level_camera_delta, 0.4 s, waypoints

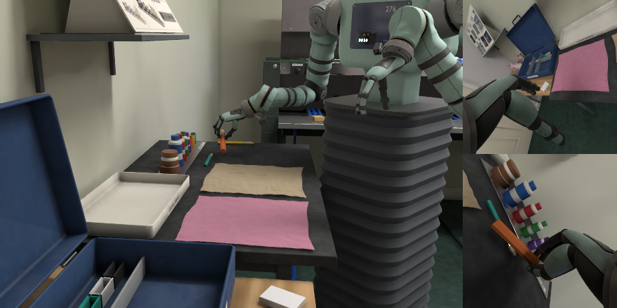R -28 343 1490, -32 92 24, -94 -29 -16, 13, tips 13 27 104, 18 52 105, 3 52 105. L 314 155 951, 0 100 0, 77 0 64, 81, tips 13 10 103, 18 -89 104, 3 -90 105. Base. Camera 413, 0 26 96, 100 0 0

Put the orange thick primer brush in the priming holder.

R482460508537470523487t501513495i500491497m500495498 L500500500 B500500500
